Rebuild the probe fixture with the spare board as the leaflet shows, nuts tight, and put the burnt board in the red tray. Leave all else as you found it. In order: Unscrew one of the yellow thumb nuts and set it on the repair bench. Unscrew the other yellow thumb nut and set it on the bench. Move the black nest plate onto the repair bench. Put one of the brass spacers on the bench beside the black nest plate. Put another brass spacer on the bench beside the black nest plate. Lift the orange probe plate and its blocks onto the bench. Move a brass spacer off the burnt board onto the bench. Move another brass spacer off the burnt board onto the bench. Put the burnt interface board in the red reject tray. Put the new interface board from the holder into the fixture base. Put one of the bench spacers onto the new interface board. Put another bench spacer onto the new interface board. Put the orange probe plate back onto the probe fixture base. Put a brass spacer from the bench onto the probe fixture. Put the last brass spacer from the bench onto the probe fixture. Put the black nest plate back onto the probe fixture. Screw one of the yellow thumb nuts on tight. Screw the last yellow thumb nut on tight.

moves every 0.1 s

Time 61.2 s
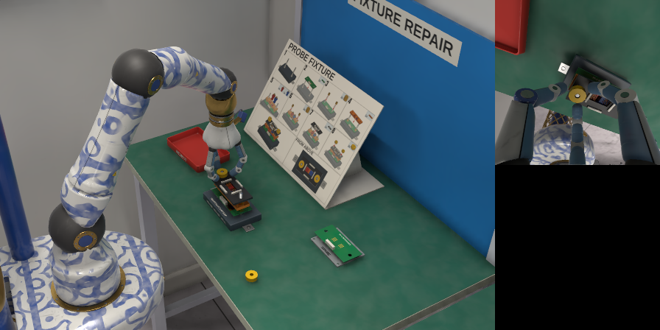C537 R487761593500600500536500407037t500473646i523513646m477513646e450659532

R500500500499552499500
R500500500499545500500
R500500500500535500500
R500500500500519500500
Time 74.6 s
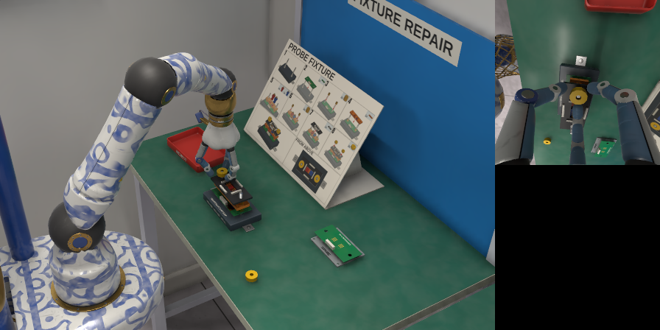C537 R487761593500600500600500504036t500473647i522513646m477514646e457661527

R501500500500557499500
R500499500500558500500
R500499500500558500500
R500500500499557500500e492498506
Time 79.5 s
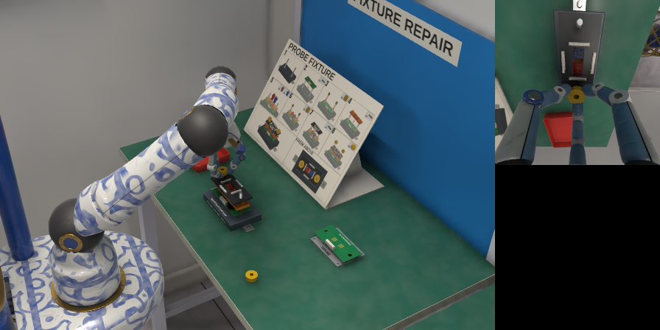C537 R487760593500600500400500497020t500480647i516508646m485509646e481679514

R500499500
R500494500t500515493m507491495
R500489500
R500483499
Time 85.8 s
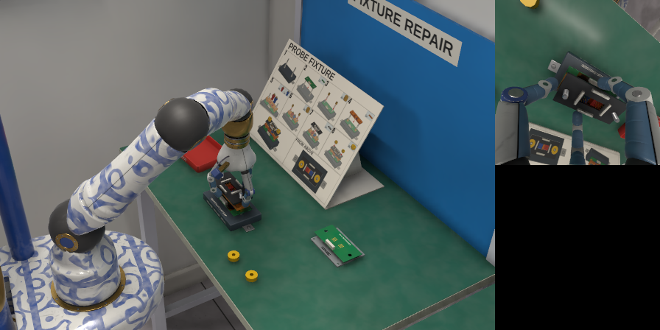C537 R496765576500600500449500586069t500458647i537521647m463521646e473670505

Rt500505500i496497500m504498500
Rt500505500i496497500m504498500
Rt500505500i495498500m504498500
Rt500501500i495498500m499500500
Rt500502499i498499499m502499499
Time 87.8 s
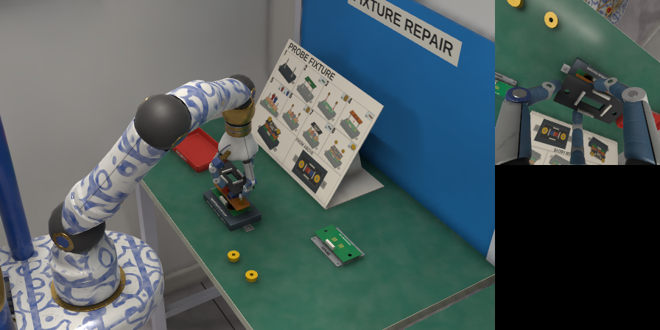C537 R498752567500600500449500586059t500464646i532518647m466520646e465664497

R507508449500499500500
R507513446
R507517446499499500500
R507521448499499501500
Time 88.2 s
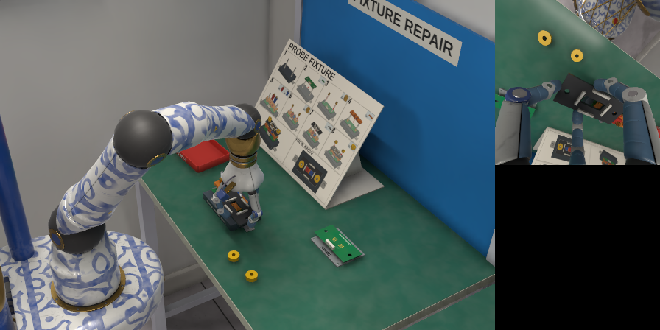C537 R501758544500600501448500586059t500464646i532518647m466520646e458663483

R506523451e494509471
R505522457500499500500
R504521466
R503524479
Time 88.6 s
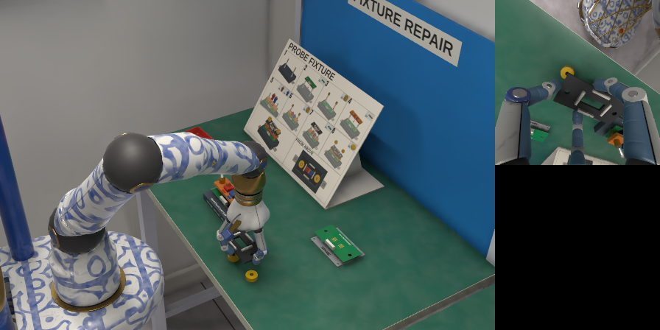C537 R504768525500600501447499585059t500464646i532518647m466520646e456667472

R502526489
R501522496i493498498
R500515499
R499508500
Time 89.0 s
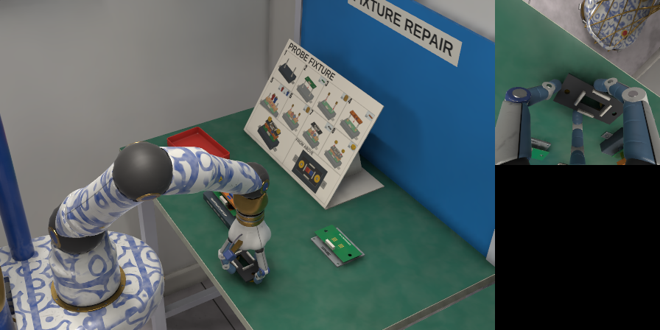C537 R504777522499600501447499585059t500464646i532519646m466520646e460670471

hold
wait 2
Rt500502500i497498500m503498500
Rt500499500i499500500m500500501
R500499500i501501500m499500500
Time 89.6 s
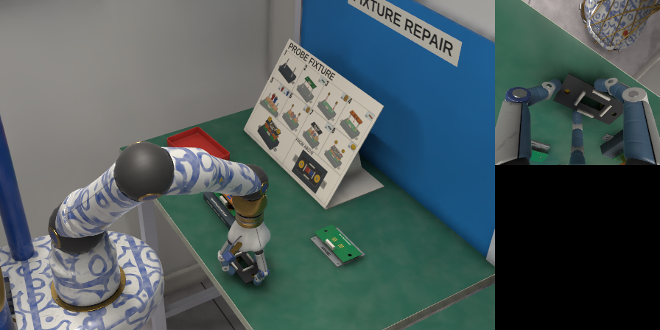C537 R504778522500600500447500585060t500463646i533519647m465520647e460670471

Rt500498500i501501500m499501500
Rt500498500i502501500m498501499
Rt500497500i502501500m498502500
Rt500493500i506503500m495503500
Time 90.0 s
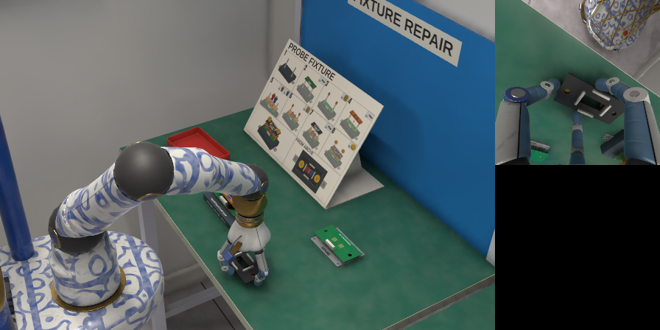C537 R504778522500600500447500585064t500461646i534520647m463521646e460670471

Rt500493500m497502500
hold
hold
hold
hold
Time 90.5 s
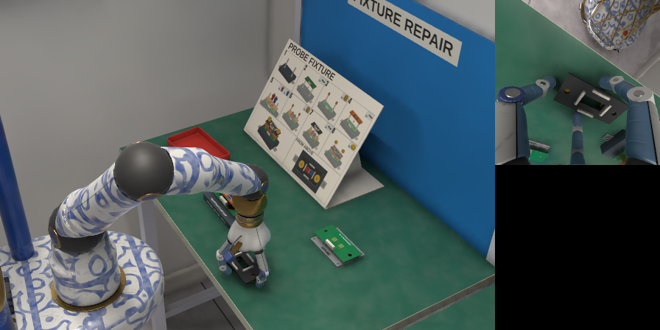C537 R504778522500600500447500585075t500454646i539523646m460523646e460670471

R500498500
R500494500
R500489500
R500485500
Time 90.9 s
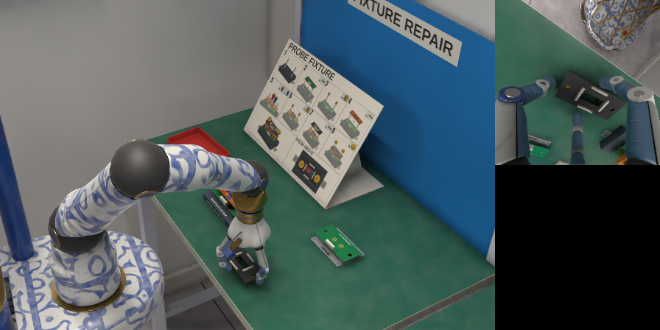C537 R504775522500600500447500585075t500454646i539523646m460523646e459669471

R500485500
R501488500
R501492500
hold
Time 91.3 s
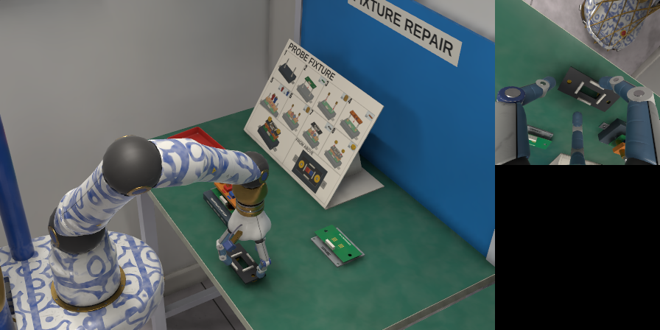C537 R504770522500600500447500585075t500454646i539523646m460523646e456667471

hold
hold
R499498504t500505500i495497500m505497500
R499495510t500511500i490494500m510495500
R498491521t500512500i490494500m510494500e506498509
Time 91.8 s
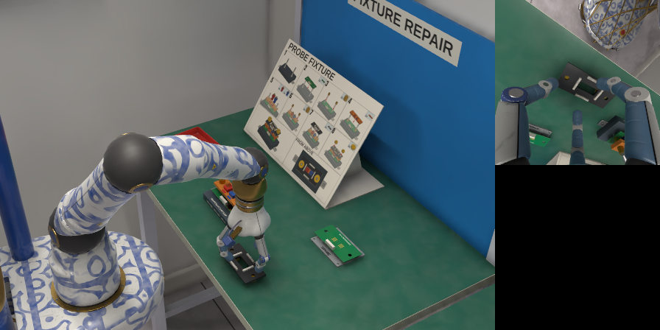C537 R504769526500600500447500585062t500461646i534519647m466520646e456667472

R497488532t500512500i490494500m510494500e509497515
R496485544500501500500t500512500i490494500m510494500e512496524
R495482551t500512500i490494500m510494500e514497529
R495481554500501500500t500502499i496498499m503498499e514498532
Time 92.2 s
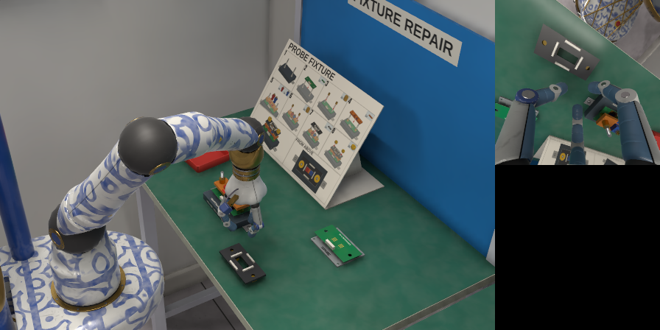C537 R502762545500600500448500586035t500476646i523513647m477513647e461665482

R495481554500501500500t500509497i488493495m512493495e514499533
R495483552500501500500t500502500i497499500m503498500e514501532
R496487546t500505499i494497498m506497498e514503529
R497497535501501500500t500510496i487493494m512493494
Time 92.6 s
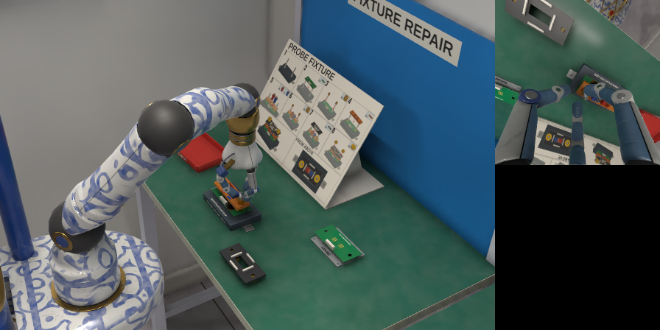C537 R500755567500600499450501586023t500480645i516510645m483510644e467665496

R498506526t500500501i500500501m500500501
R499517513t500505498i493496497m507496497
R499524504t500493504i509505505m492505505
R499522500t500495502
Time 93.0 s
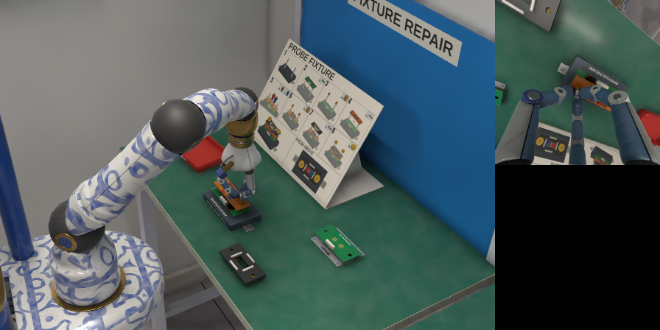C537 R499763572500600500450500587017t500482645i513508644m486508644e472669502

R500516500
R500508500
R500502500
hold
hold
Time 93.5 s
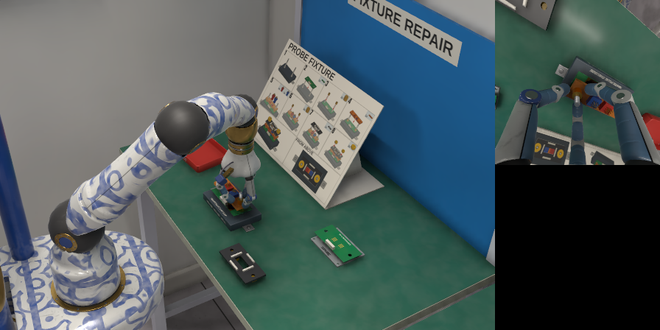C537 R499766572500600500450500587028t500478647i519511647m481511646e473670503

Rt500505500i496497500m504498500
hold
Rt500505500i495497500m504497500
Rt500505500i495497500m504497500
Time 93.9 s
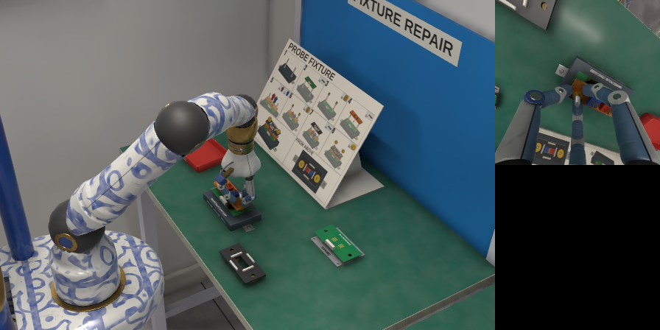C537 R499766572500600500450500587018t500483647i515508647m485509647e473670503

Rt500505500i495497500m504497500
Rt500505500i495497500m504498500
Rt500499500i499500500m505498500
Rt500502499i496498498m503499499
Rt500506497i492496495m506496496
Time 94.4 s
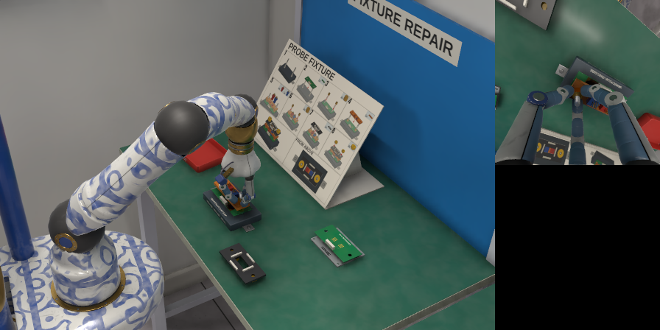C537 R499766572500600500450500587013t500485647i513507648m488507647e473670503

Rt500508496i490495494m507496495
R500497500i491495495
R500491500t500507497
R500484500
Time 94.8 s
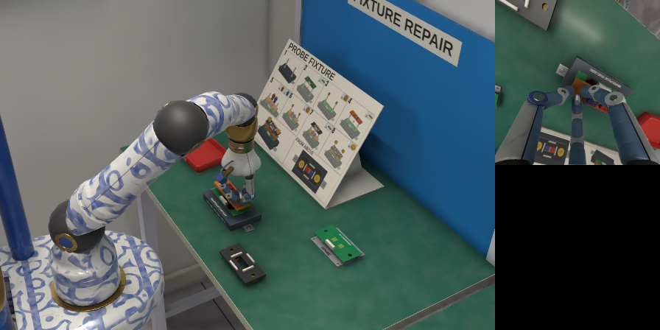C537 R499765572500600500450500587011t500486646i511507647m488506646e472669503

R500479500i492495496
R500477500i492494496m508496496e494495496
R500475500e493496495
R503480495t500507497i491494495m509496496e493496494
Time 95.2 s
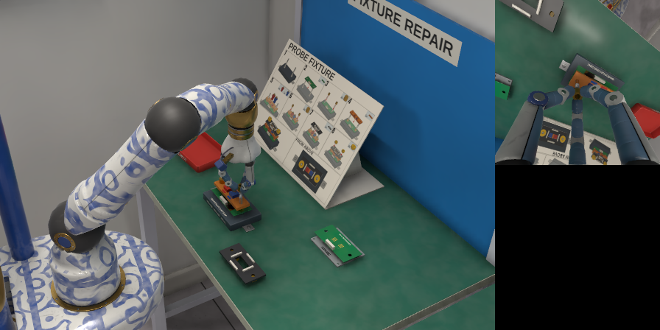C537 R499755572500600500450500587011t500486646i512506647m488506646e469666501

R508489486t500508496i490493494m510495495
R514500477t500507497i491494495m508495496
R519511469t500506497m507496496
R523518463
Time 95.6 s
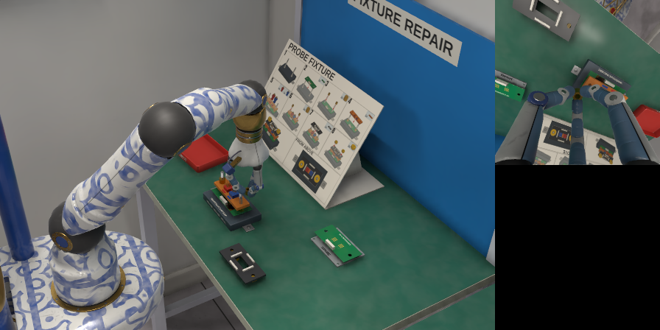C537 R505754563500600500450500587011t500486646i512506647m488506646e468666495

R525522458
R526523454e506512474
R527523453t500507497m508495496e506515473
R525522458t500508496i490494494m509495495
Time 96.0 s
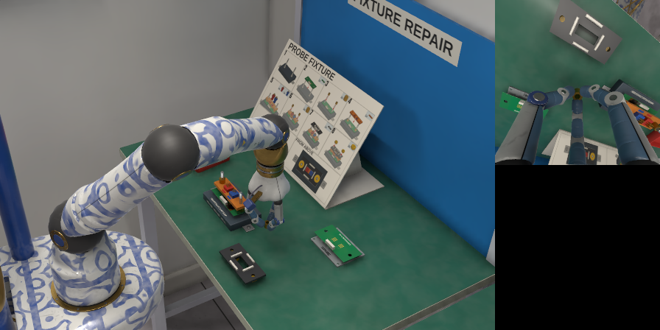C537 R515763546499600500450500587011t500486646i512506647m488506646e470672484

R522520464t500509496i488493494m510494495
R516520474
R509525485i489493494m511494494
R504525493
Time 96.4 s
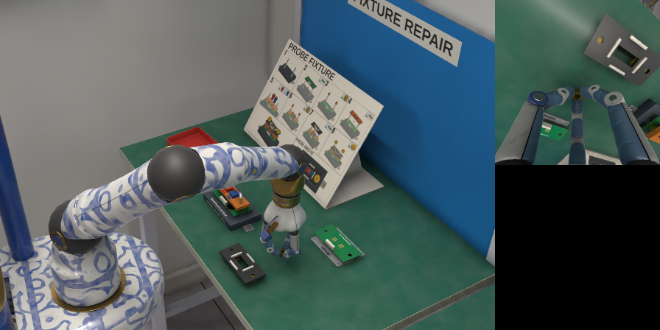C537 R524774531499600500450500587010t500487646i511506647m488506646e473677478

R501520498
R500512500
Rt500507496i491494494m509496495
Rt500506497i492495495m507496496
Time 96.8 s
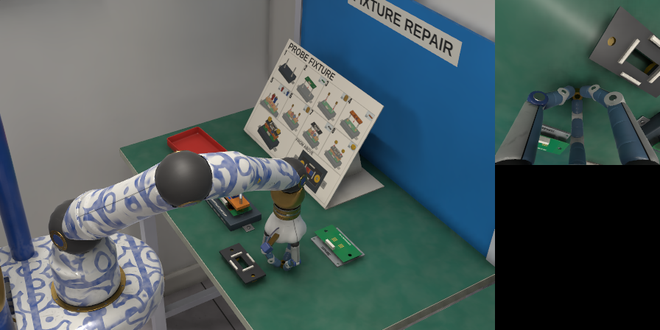C537 R524780531500600500450500587010t500487646i511506647m488506646e475680478

hold
Ri492495496
Rt500503499i496497498m504498498
Rt500500499i500499500m501500500
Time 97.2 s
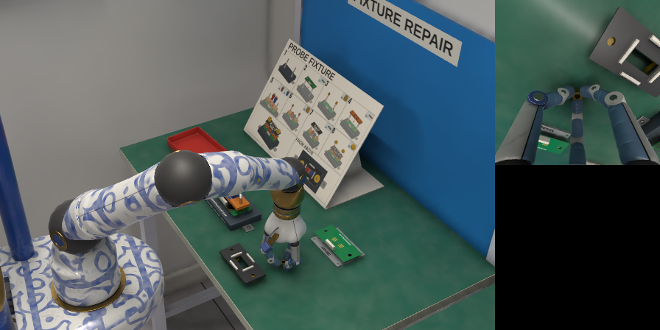C537 R524780531500600500450500587011t500486646i512506647m488506646e475679478

Rt500499500i501500500m499501500
Rt500499500i501501500m499501500
Rt500498500i502501500m498501500
Rt500497500i502502500m498501500
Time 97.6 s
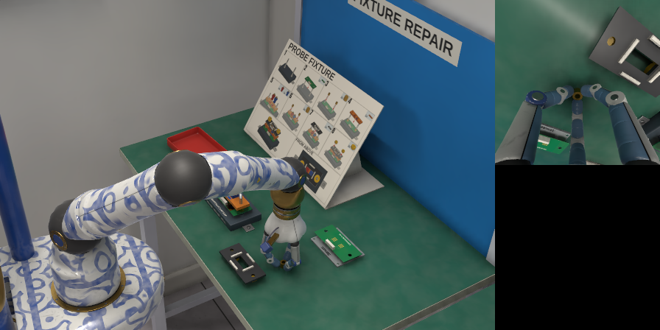C537 R524780531500600500450500587015t500484647i514507647m487507646e475679478

Rt500494500i506504500m495503500
Rm495503500
hold
hold
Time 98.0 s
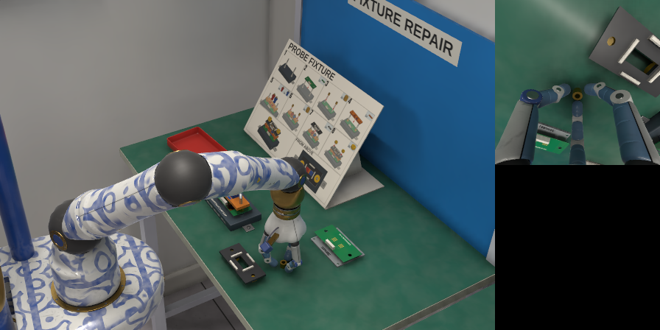C537 R524780531500600500450500587026t500479647i519511647m482510646e475679478

hold
hold
R500496500
R500491500
R499483501
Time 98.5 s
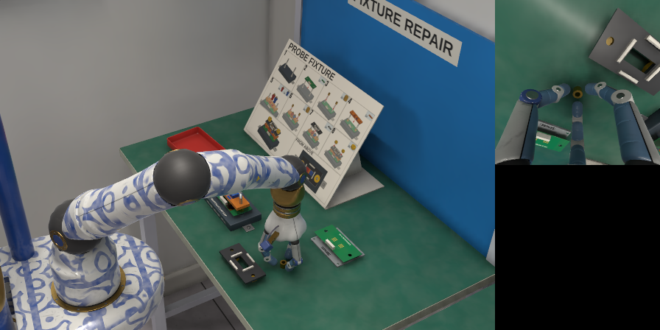C537 R524778531500600500450500587028t500478647i519511647m481511646e474679478

R497475504e491491499
R494474510500503500500
R489480519500509501500
R483483529500514501500
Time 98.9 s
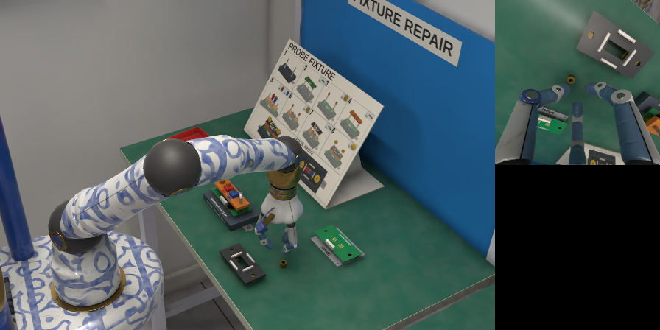C537 R521768536500600500455500590028t500478647i519511647m481511646e471674481

R477482538500518500500
R474482543500520500500
R474481545500521501500e493486529
R473482546500522501500e494488529
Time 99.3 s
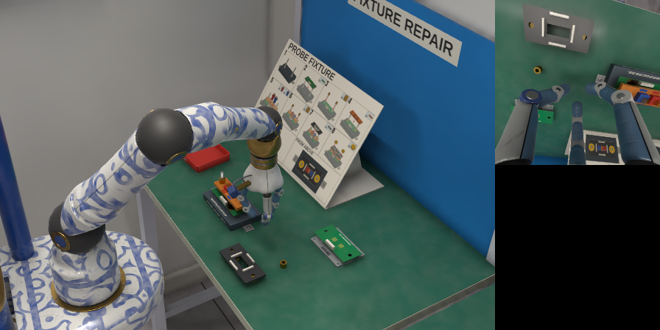C537 R510760554500600500483500599028t500478647i519511647m481511646e467666493

R473484547500522500500e494490531
R472488548500522500500
R472493548500522501500
R473496546500520501500
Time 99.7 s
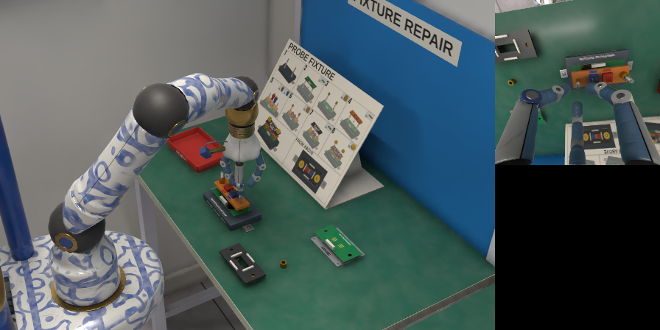C537 R498755574500600499517501599028t500478647i519511647m481511646e464662508

R475498543501519500500
R479502536501516500500
R483507528501512500500e505506519
R490515518501507500500
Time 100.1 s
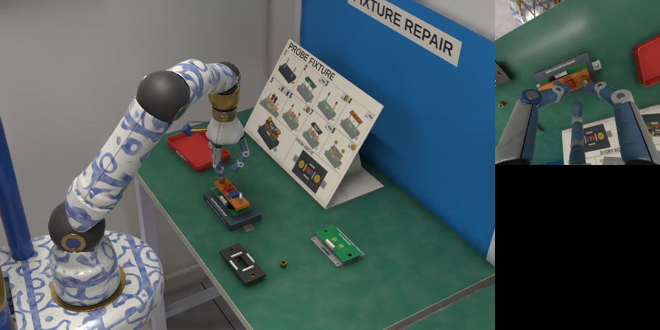C537 R488756591500600500540500592028t500478647i519511647m481511646e464664519

R495522508
R498523502
R500519500500500500500
R500512499
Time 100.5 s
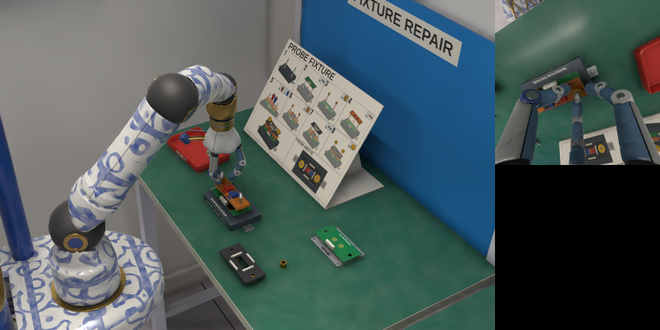C537 R487765593500600500542500591028t500478647i519511647m481511646e468667523

hold
hold
hold
R500500500
Rt500505500i494497499m504498500
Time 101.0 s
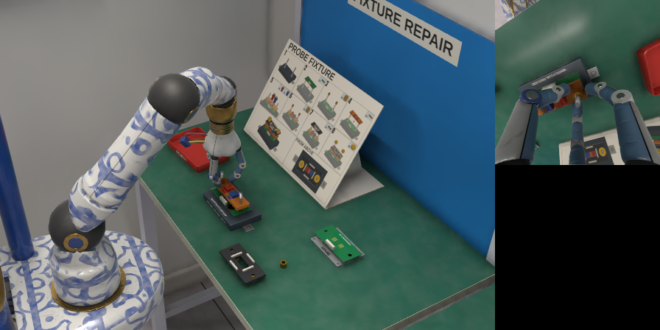C537 R487766593500600500542500591028t500478647i519511647m481511646e468667523

hold
Rt500505500m504498500
Rt500505500i496497500m504498500
Rt500505500i496498500m504498500
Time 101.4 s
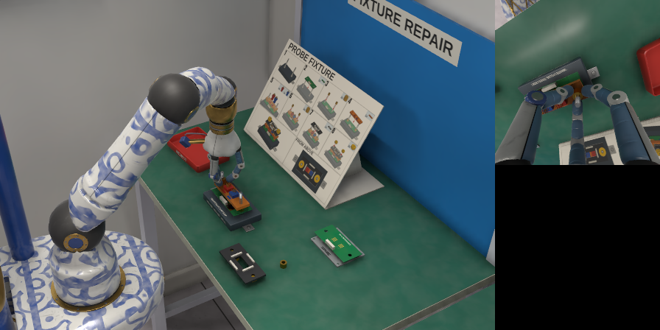C537 R487766593500600500542500591015t500485647i513508647m486508647e468667523

Rt500505500i496498500m504498500
Rt500501500i499500500m504497500
Rt500503498i497498498m503498498
Rt500506497i492495496m507496496
Rt500507496i491495495m508496495
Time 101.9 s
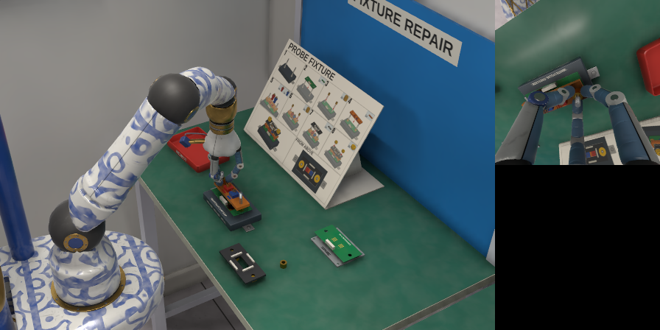C537 R487766593500600500542500591012t500487647i512507647m488507647e468667523

R500497500t500506497
R500491500
R501485500i493496496
R501480500
